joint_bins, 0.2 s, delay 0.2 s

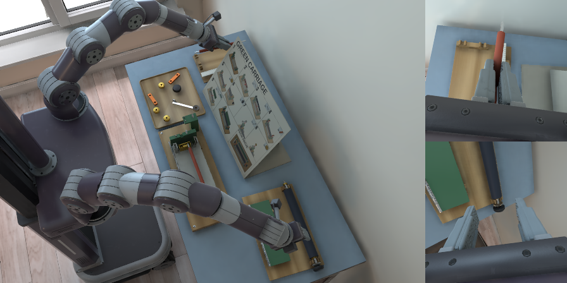R joints 33 52 6 69 27 31 40, 597 -480 170, 47 -3 -88, 88 -7 47, 56. L joints 18 54 11 76 99 15 63, 680 330 135, 70 -4 -72, -8 -100 -2, 11. Torso joints 708. Base. Camera 266 -747 1474, 14 45 -88, 94 -34 -2

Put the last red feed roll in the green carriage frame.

128 128 128 128 128 128 128 152 125 111 108 149 73 136 180 0 128 128 128 128
